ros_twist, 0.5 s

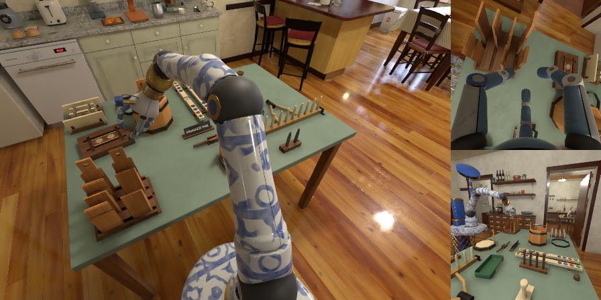R 623 137 269, 10 61 -79, 98 -17 -1, 45, tips 0 -30 146, 26 15 146, -26 15 147. Base. Camera 11 113 729, 61 -33 -72, -47 -88 0

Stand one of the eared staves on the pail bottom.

twist: {linear: {x: 0.011, y: 0.096, z: -0.076}, angular: {x: 0.00, y: 0.00, z: 0.33}}
gripper: {position: 0.045}
thumb: {thumb_x: 0.000, thumb_y: 0.000, thumb_z: 0.000}
index: {index_x: 0.000, index_y: 0.000, index_z: 0.000}
middle: {middle_x: 0.000, middle_y: 0.000, middle_z: 0.000}
cmd_vel: {linear: {x: 0.000, y: 0.000}, angular: {z: 0.000}}
